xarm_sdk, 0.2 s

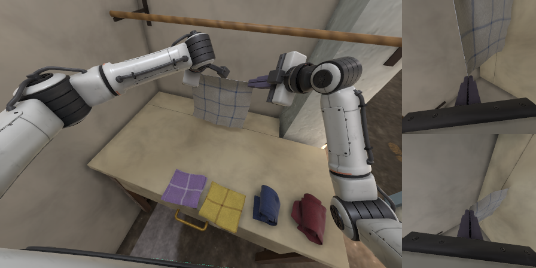R 653 -127 1071, 75 39 -53, -62 16 -77, 2. L 715 106 1071, 78 23 -58, -62 16 -77, 2. Base. Head 6 49. Camera 148 8 1357, 66 7 -75, 10 -100 0
right.set_servo_cartesian([652.6, -126.9, 1071.4, -124.5, 21.1, -76.5])
right.set_gripper_position(12)
left.set_servo_cartesian([715.0, 106.1, 1071.2, -127.0, 15.5, -85.2])
left.set_gripper_position(12)
base.move(0.0, 0.0, 0.0)
head.move(5.7, 48.7)

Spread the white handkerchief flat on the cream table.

right.set_servo_cartesian([663.7, -137.8, 1066.4, -124.4, 21.0, -76.6])
right.set_gripper_position(0)
left.set_servo_cartesian([726.1, 94.9, 1066.8, -127.0, 15.5, -85.2])
left.set_gripper_position(0)
